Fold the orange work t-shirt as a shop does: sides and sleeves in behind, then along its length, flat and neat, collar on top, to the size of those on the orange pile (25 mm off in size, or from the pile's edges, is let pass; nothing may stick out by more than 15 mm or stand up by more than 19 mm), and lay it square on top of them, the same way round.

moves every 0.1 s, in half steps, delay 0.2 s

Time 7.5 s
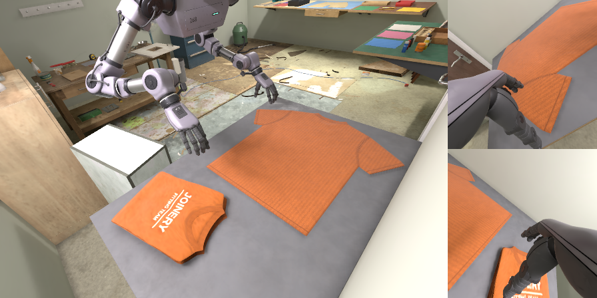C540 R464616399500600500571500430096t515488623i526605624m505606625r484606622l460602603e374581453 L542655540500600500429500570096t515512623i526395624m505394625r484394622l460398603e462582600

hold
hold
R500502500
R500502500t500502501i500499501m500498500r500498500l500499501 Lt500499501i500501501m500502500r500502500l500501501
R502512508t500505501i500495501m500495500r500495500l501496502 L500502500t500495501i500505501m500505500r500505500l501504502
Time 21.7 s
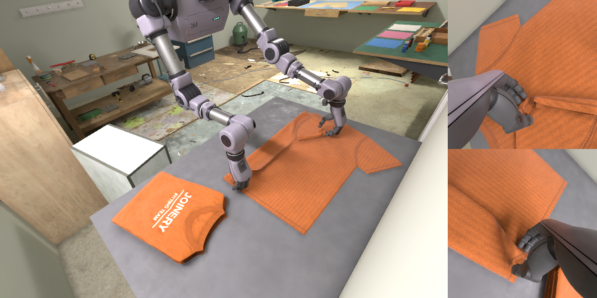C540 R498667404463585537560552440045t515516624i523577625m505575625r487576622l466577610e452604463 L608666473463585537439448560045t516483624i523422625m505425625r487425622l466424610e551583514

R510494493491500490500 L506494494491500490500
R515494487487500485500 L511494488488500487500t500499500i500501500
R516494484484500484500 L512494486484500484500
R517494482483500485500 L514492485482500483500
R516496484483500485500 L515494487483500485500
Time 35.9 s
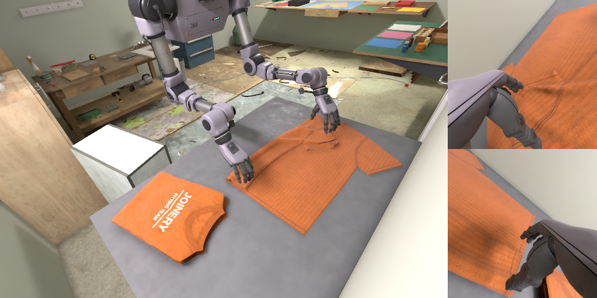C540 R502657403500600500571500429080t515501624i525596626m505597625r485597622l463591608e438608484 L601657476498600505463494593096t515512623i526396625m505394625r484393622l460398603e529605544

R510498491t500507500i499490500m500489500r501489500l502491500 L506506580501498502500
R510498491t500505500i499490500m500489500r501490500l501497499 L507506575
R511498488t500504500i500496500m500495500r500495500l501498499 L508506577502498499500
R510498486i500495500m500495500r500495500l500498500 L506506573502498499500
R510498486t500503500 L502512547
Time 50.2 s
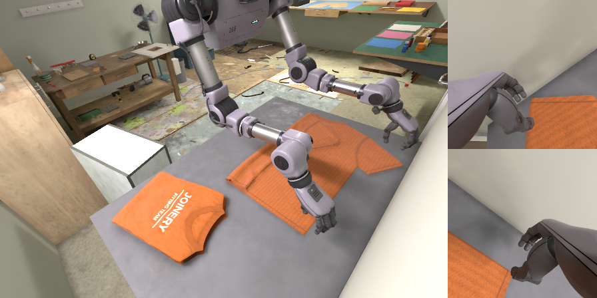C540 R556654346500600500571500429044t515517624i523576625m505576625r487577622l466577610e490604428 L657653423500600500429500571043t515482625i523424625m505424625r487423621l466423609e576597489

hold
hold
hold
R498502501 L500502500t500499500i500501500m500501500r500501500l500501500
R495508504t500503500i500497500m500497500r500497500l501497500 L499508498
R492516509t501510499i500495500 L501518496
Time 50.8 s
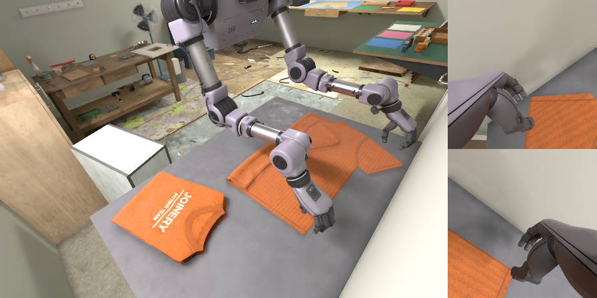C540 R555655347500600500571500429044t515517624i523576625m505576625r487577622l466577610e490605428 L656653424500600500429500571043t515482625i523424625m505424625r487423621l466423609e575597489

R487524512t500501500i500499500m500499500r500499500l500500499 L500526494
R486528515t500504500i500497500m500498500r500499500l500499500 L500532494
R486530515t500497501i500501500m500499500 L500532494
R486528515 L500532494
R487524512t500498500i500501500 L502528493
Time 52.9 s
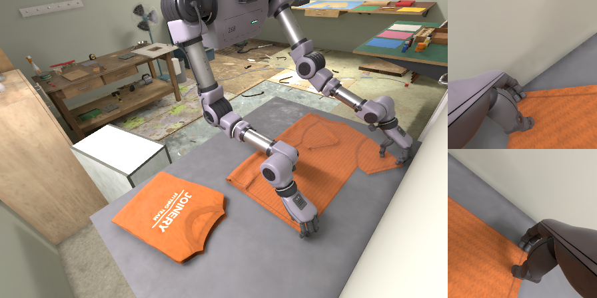C540 R549671352500600500571500429037t515521624i523573625m505573625r487574622l466574609e485606431 L658671420500600500429500571042t515481625i523425625m505425625r487424621l466424609e583589481

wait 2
Lt499500500
Lm500499500
R498502501 Li500499500
Lt500500499
hold
R499502503
hold
Rt499500501 Li500498500
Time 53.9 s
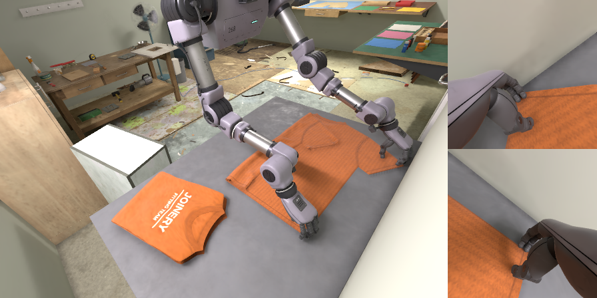C540 R549672352500600500571500429037t515521624i523573625m505573625r487574622l466574609e485606431 L658671420500600500429500571042t515482624i523426625m505425625r487424621l466424609e583589481

Rt500502500i500497500m500497500r500496500l501497500 L497502503t500497500i500503500m500503500r500503500l501504500
R497502503t500504500i500495500m500495500r500495500l501496500 L495504504t500496500i500504500m500504500r500504500l501505500
R495502504t500505500r500495500l501496500 L494504506m500504500r500504500l501505500
R495502504i500495500m500495500r500495500l501495500 L494504506t500497500i500504500m500504500r500504500l501505500
R495502506t500504500i500495500m500495500r500495500l501495500 L494504506t500497500i500504500m500504500r500504500l501505500
R495502506t500505500i500495500m500495500r500495500l501495500 L494504506i500504500m500504500r500504500l501505500
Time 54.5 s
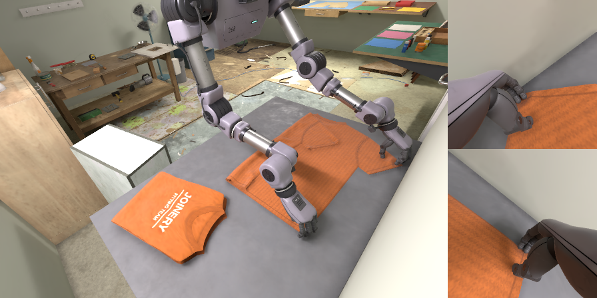C540 R549672352500600500571500429030t515524624i522569625m505569625r487569622l467570610e484606432 L658671420500600500429500571036t515479624i523428625m505429625r487428621l467428609e582590482

R495502506i500495500m500495500r500495500l501495500 L492504507t500497500i500504500m500504500r500504500l501505500
R495502504t500505500i500495500m500495500r500495500l501494500 L492504507t500497500i500504500m500504500r500504500l501505500
R495502504t500505500i500495500m500495500r500495500l501494500 L494504506i500504500m500504500r500504500l501505500
R495502504t500505500i500495500m500495500r500495500l501494500 L494504506t500497500i500504500m500504500r500504500l501505500
R495502506t500505500i499495500m500495500r500495500l501494500 L494504508i500504500m500504500r500504500l501505500
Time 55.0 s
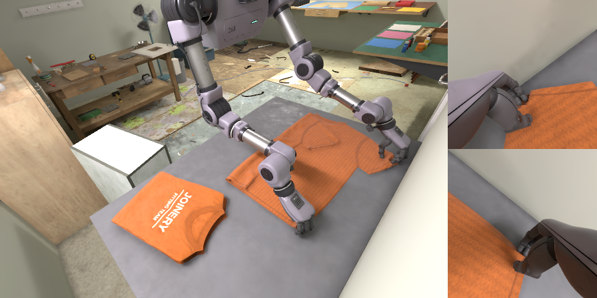C540 R548671353500600500571500429016t515530625i522562625m505561625r488561622l469562610e483607433 L657671422500600500429500571026t515475624i522434625m505435625r488434621l468436609e580592484

R495502506t500505500i499494500m500495500r500495500l501494500 L492504509t500497500i500504500m500504500r500504500l501505500
R495502506t500505500i499494500m500495500r500494500l501494500 Lt500497500i500504500m500504500r500504500l501505500
R495502504t500506500i499493500m500495500r501494500l501494500 L494504506i500504500m500504500r500504500l501505500
R495504504t500506500i499493499m500494500r501494500 L494504506t500497500i500504500m500504500r500504500l501505500
Rt500508499i499493498m500494499 Lt500497500i500504500m500504500r500504500l501505500
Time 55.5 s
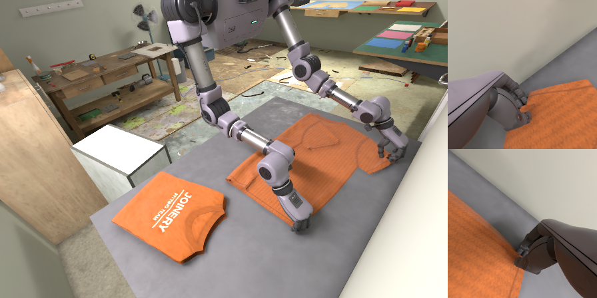C540 R547671354500600500571500429002t515536625i521554626m505554626r489552622l471552610e482607434 L656671423500600500429500571015t515470624i522441625m505441625r488441621l470445609e579594485

Rt501514496i499491497m500496498 Lt500496500i500504500m500505500r500504500l501505500
Rt504532486i498481492m500491495 Li500504500m500505500r500504500
Rt507547473i498472486m500486491 Lt500496500i500505500m500505500r500505500
Rt508550469i498470484m500484491 Lt500496500i500505500m500505500r500505500
Lt500496500i500505499m500505500r500505500
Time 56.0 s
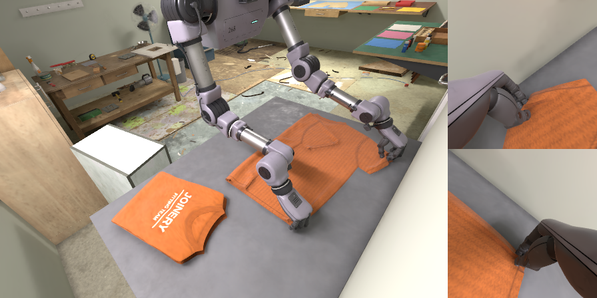C540 R547671354500600500571500429000t515537626i521553626m505552627r489547622l472549610e482607434 L655671423500600500429500571004t515466624i521447625m505448625r489447621l472452610e578594486

Lt500495500i500505499
Lt500494500r500502500
Lt502483495i499509497m500505498
Lt504466484i498518491m500510494
Lt507453471i498527485m500515491
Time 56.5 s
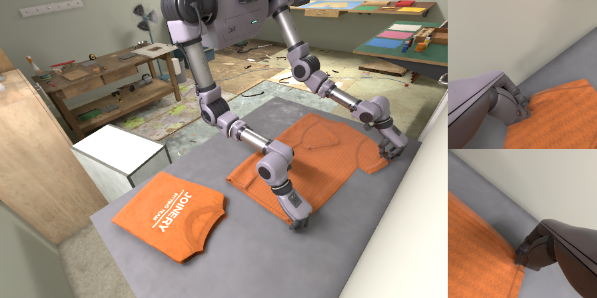C540 R547671354500600500571500429000t514538625i521552626m505553627r489547622l472549610e482607434 L655671423500600500429500571000t515465625i521450625m505452626r489453622l472452609e578594486

hold
hold
hold
R497502503 L494496506
R495498504 L488486510
R494496506 L486476515
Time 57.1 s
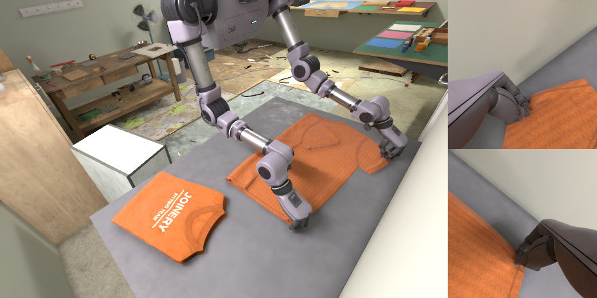C540 R547671354500600500571500429000t514538625i521552626m505553627r489547622l472549610e482607434 L655671423500600500429500571000t515463624i521450626m505452626r489453622l472452609e578594486

R493492504 L484470516
R495488504 L483466518
R495488504 L483464518
R493486504 L479460521
R492488507 L478458524
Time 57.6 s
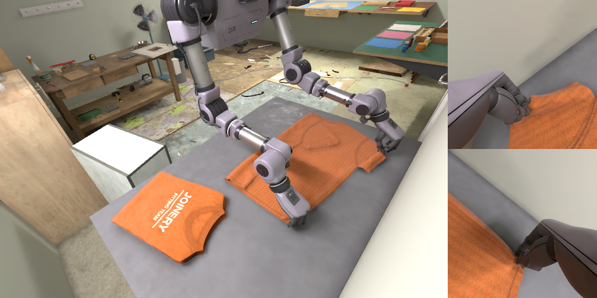C540 R545669356500600500571500429000t512539625i521551626m505553627r489547622l472549610e480608436 L650663428500600500429500571000t515463624i521450626m505452626r489453622l472452609e570600493

R490488507 L475458527
R492486509 L475454527
R492484507 L474456529
R490486507 L472456530
R488488510 L468458531
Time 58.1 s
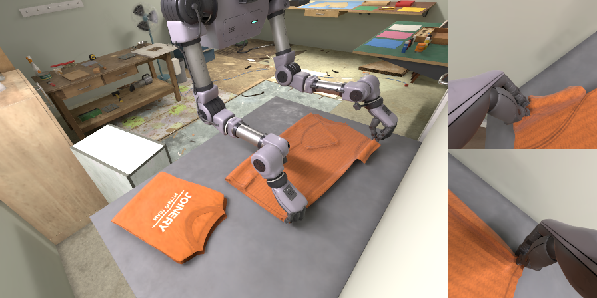C540 R543665358500600500571500429000t512539625i521551626m505553627r489547622l472549610e478608439 L644651435500600500429500571000t515463624i521450626m505452626r489453622l472452609e562604500

R490486509 L467458534
R490488509 L467462534
R488488510 L467464534
R487490511 L465468536
R488492510 L464474539
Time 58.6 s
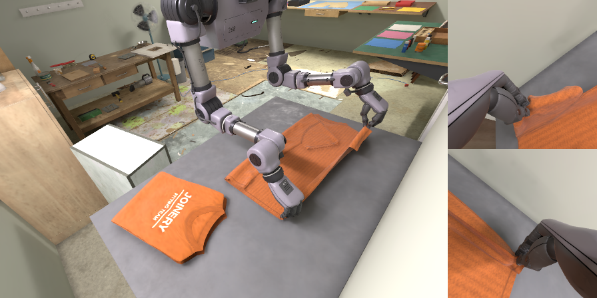C540 R540662360500600500571500429000t512539625i521551626m505553627r489547622l472549610e475608442 L635640444500600500429500571000t515463624i521450626m505452626r489453622l472452609e554607507

R488494510 L464480539
R489496512 L463488537
R488500510 L465498536
R490502509 L465506536
R490504509 L465514536
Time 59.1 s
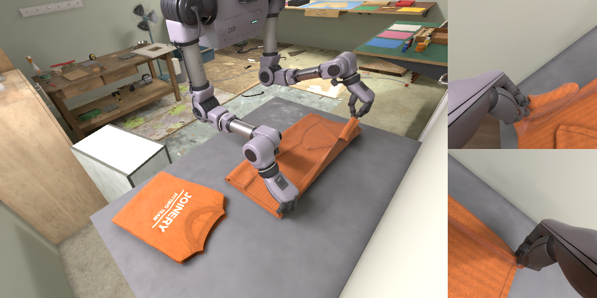C540 R537660363500600500571500429000t512539625i521551626m505553627r489547622l472549610e472609444 L626636453500600500429500571000t515463624i521450626m505452626r489453622l472452609e546608513

R492504509 L465522534
R492506509 L465528534
R490508509 L468528533
R490508509 L470532532
R492508509 L468534533
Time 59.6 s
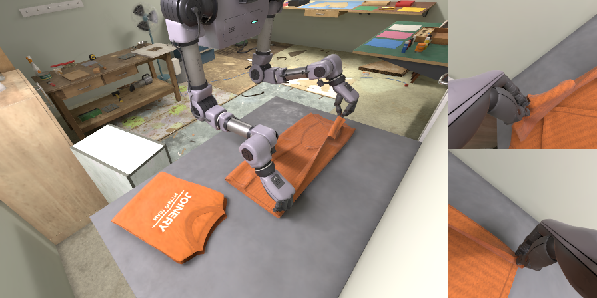C540 R534662366500600500571500429000t512539625i521551626m505553627r489547622l472549610e470609447 L616641463500600500429500571000t515463624i521450626m505452626r489453622l472452609e534608524

R492510507 L470536530
R492510507 L471538528
R492510507 L473540527
R494508506 L473540527
R494510506 L475538527
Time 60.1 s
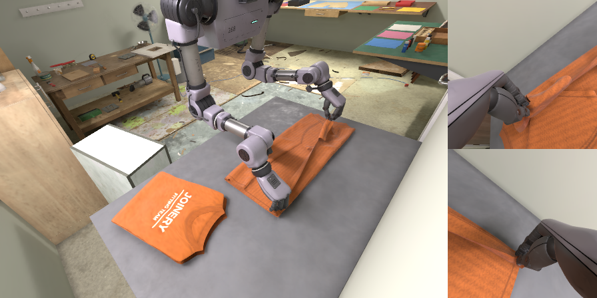C540 R532664367500600500571500429000t512539625i521551626m505553627r489547622l472549610e468609449 L609650470500600500429500571000t515463624i521450626m505452626r489453622l472452609e526606531

R495510506 L478536524
R495508506 L481534521
R495508506 L481532519
R495506504 L483530518
R495506504 L486526515
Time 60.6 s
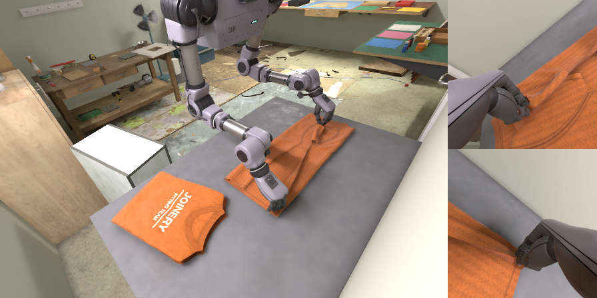C540 R531667369500600500571500429000t512539625i521551626m505553627r489547622l472549610e466608450 L602660477500600500429500571000t515463624i521450626m505452626r489453622l472452609e519603539

R497506503 L487524512
L490518509
R498502501 L495510506
L499504503
hold
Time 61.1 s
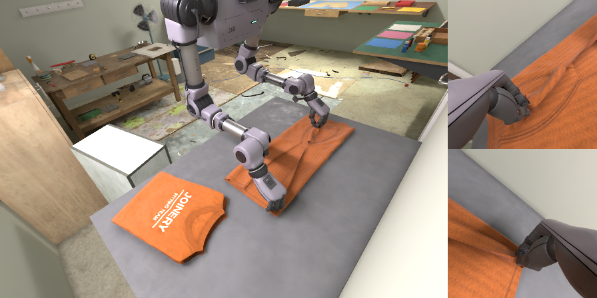C540 R530668370500600500571500429000t512539625i521551626m505553627r489547622l472549610e466608451 L599666479500600500429500571000t515463624i521450626m505452626r489453622l472452609e518602541

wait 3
R502500499503500501500t509542475i498476488m500487492r500502500l500502500 L500502500503500501500t506460477i498523488m500511493r500498501l499497500
R502500499504500505500t505519491i500495497m500501497r499508500l497513501 L502502499504500505500t503482491i500503498m500495498r499491501l497487502
R500500500504500505500t503488499i502516500m500516499r498527502l495523501 L500502500506500505500t501509499i502483500m500480499r498473502l495477501
R497502503506500505500t503476500i502522500m500520499r497529501l495523500 L499500503506500505500t500521500i502477500m500475501r497472501l496479500
R493502504506500505500t503472501i502522499m500521499r498519499l497514499 L495502504506500505500t500527502i502478499m500481500r498482499
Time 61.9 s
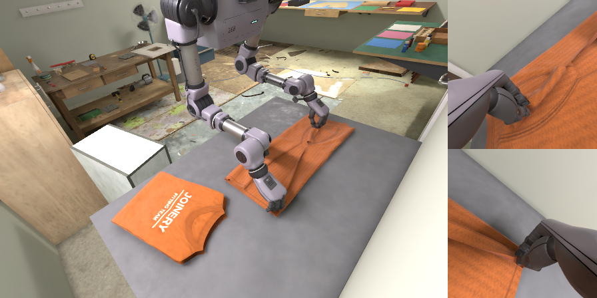C540 R530668370498600501571502429000t512540625i521552626m505555626r489550622l471552610e466608450 L599666480498600502429498571000t515462624i521448626m505450626r489450622l471448610e518602541

R495500504506500506500t501484500i501514499m500510499l499506499 L497500503504500505500t500516501m500489499l499494499
R497500505506500505500t500496500i500505500m500503500l499503499 L497500503504500505500t500505500i500495499m500496499l499495499
R495500506506500505500i500501500 L497500505506500505500i500499500
R493500504504500505500 L495502506506500506500t500499500
R497498503504500505500t500501500 L495500504506500506500
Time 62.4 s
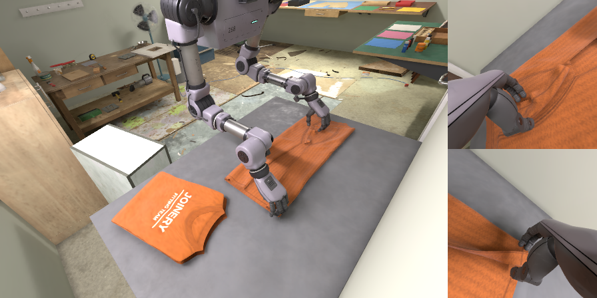C540 R529668371494600507570509430046t515516624i523577625m505577625r487577622l466576609e467609449 L598666481494600506429491570045t515484624i523423625m505424625r487424622l466425610e519603540

R497498505506500505500 L497500503506500505500i500501500
R497498503506500505500 L497500503506500505500
R495500504506500506500 L495500504504500505500
R495500504506500506500 L497500503504500505500
R495500506506500505500 L497500503506500505500
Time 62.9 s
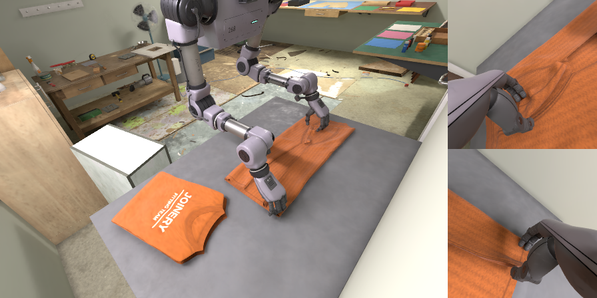C540 R528668372489599510570515430044t515517624i523576625m505576625r487577622l466577609e468609448 L597667482489599511430484570044t515483624i523424625m505424625r487424622l466423609e520603539

R495498506504500505500 L495500504506500505500
R494498506 L490500507
R493500511 L485500511
R490502514 L481500512
R490502514 L480498510
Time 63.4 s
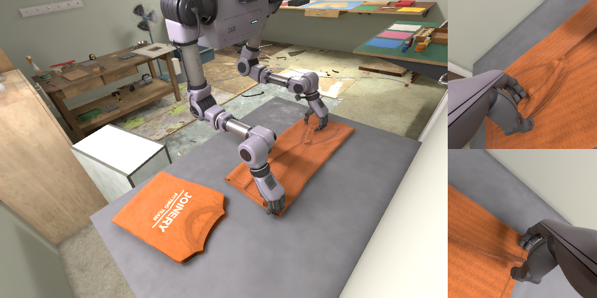C540 R526667374485598514569521431044t515517624i523576625m505576625r487577622l466577609e469609448 L595666483485598515431479569044t515483624i523424625m505424625r487424622l466423609e520603538

R491500511 L480500510
R491498511 L481500512
R491500511 L481500512
R492500513 L483500512
R491500511 L482500510
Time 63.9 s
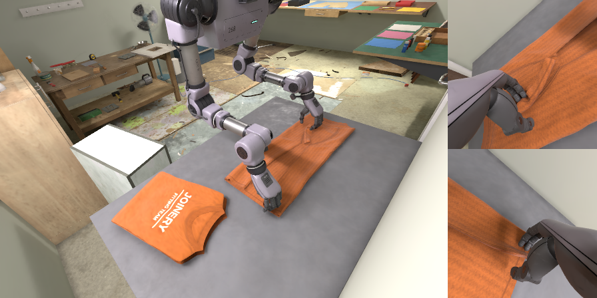C540 R523667377485598514569521431044t515517624i523576625m505576625r487577622l466577609e467608451 L590666486485598515431479569044t515483624i523424625m505424625r487424622l466423609e515601540

R491500511 L480500510
R491502511 L480500510
R491500511 L483500512
L490500507
hold
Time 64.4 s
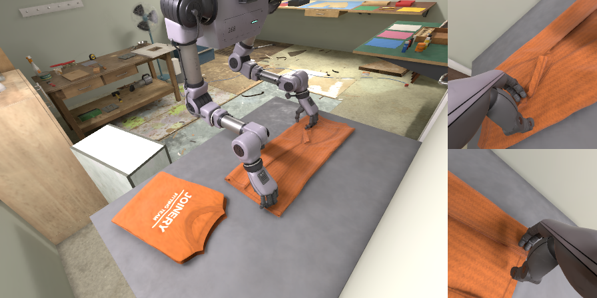C540 R521668380485598514569521431044t515517624i523576625m505576625r487577622l466577609e464608454 L585666489485598515431479569044t515483624i523424625m505424625r487424622l466423609e510598541

hold
R500500500
hold
hold
hold
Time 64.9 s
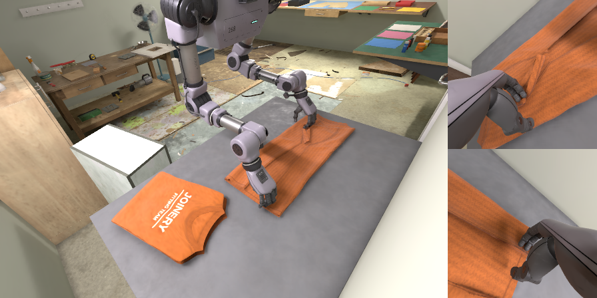C540 R520668381485598514569521431044t515517624i523576625m505576625r487577622l466577609e464608455 L584666490485598515431479569044t515483624i523424625m505424625r487424622l466423609e508597542

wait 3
R497500505 L495500504501504502500
R492500509500498500500 L492500509501508502500
R489502512 L491500511503510501500
R489500512500496500500 L490500509502510499500
R491500511 L490500507500508500500
R491500511 L490500509501510502500
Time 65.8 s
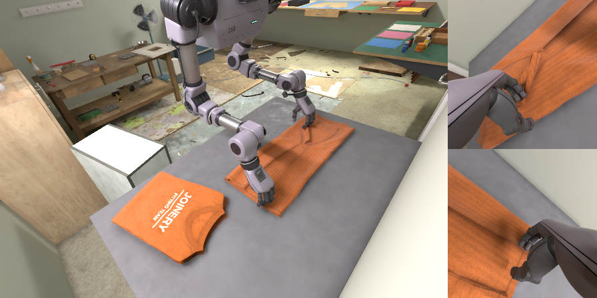C540 R519668383485598514570521432044t515517624i523576625m505576625r487577622l466577609e462608457 L582666492485598517435478573044t515483624i523424625m505424625r487424622l466423609e508597544

R491502511502498499500 L491500511503510501500
R491500511 L490500509503510501500
R488500510500498500500 L490500507501508502500
R491500511500498500500 L490500509501508502500
R491500511500496500500 L490500509501510502500
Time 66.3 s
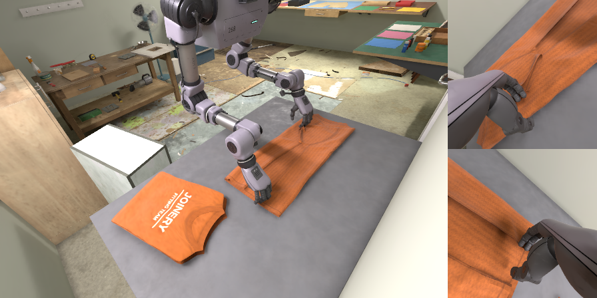C540 R516668386485598514571521433044t515517624i523576625m505576625r487577622l466577609e460607459 L580666494486597519442476578044t515483624i523424625m505424625r487424622l466423609e507596546

R491500511 L492500507500510500500
L495500506
hold
hold
hold
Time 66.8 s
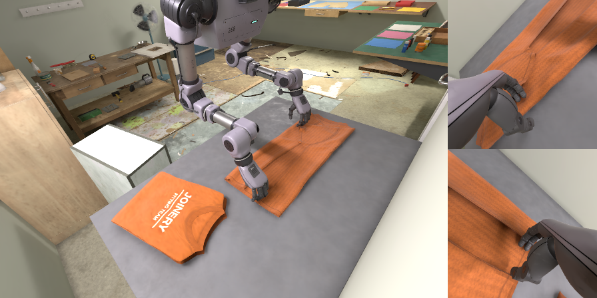C540 R514668388484598514573521435044t515517624i523576625m505576625r487577622l466577609e458606462 L578666496487597520447476581044t515483624i523424625m505424625r487424622l466423609e507595549

hold
R504486499499498496500 L500478500498500501500
R508472498500494494500 L501458497492502502500
R510460497501492489500 L506446494488502502500
R511454494500492487500 L514442485485500500500
R513448494502490487500 L522442476486500502500
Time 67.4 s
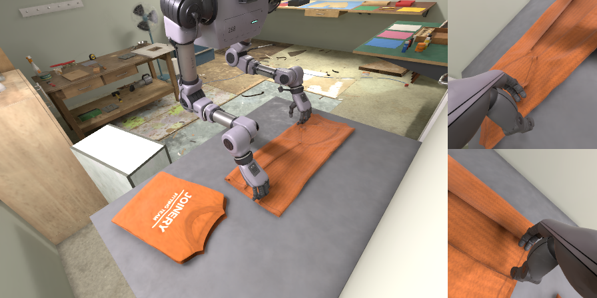C540 R515664388487598513575519437044t515517624i523576625m505576625r487577622l466577609e456606461 L578660495486598517448479583044t515483624i523424625m505424625r487424622l466423609e507594552

R513444494502490485500 L532442467484502503500
R517444493502490485500 L541446458484502501500
R513446494502490485500 L546450452484502501500
R513446494502490485500 L550456446484502501500
R513450494502490487500 L554464445485502500500
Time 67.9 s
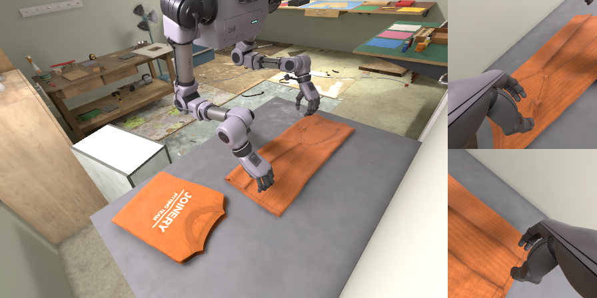C540 R519650386499599514582509444044t515517624i523576625m505576625r487577622l466577609e451606455 L586646487486599503449490585044t515483624i523424625m505424625r487424622l466423609e519598555

R511458496501492489500 L553476448488500502500
R509468495501494491500 L546484452490500501500
R506480498 L528492470
L510498491
L500500500498500501500
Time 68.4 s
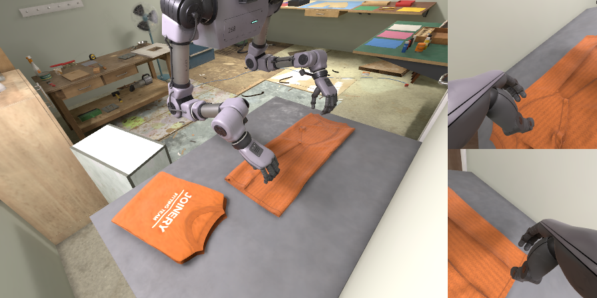C540 R522639385507599515586501450044t515517624i523576625m505576625r487577622l466577609e446606450 L598638474485599493450499586044t515483624i523424625m505424625r487424622l466423609e534603551

hold
hold
hold
hold
L498514521504500501500
